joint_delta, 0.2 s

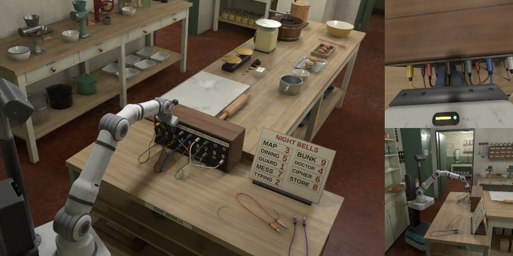R joints -26 40 67 -3 44 7, 746 322 153, 45 18 -88, 35 -94 -1, 13. Torso joints 390. Base. Camera -282 -1109 1297, 53 65 -54, 80 -60 6

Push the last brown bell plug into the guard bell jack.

R500494510498487502514
